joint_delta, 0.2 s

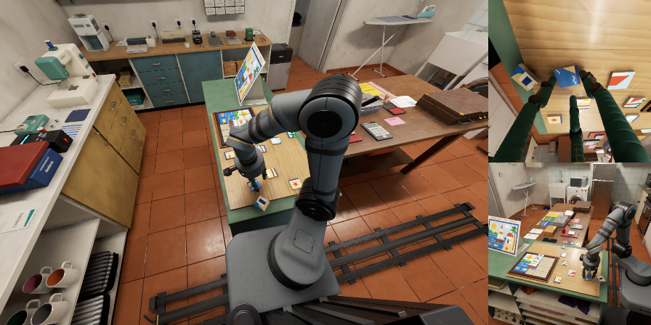R joints 38 -90 9 131 -31 58 89, 366 35 36, 8 -24 -97, 67 73 -12, 57. Torso joints 700. Base. Head -10 52. Camera 14 156 647, 60 -11 -79, -18 -98 0

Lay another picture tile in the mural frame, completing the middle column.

R500500500500501499500494 B500500500 E500500
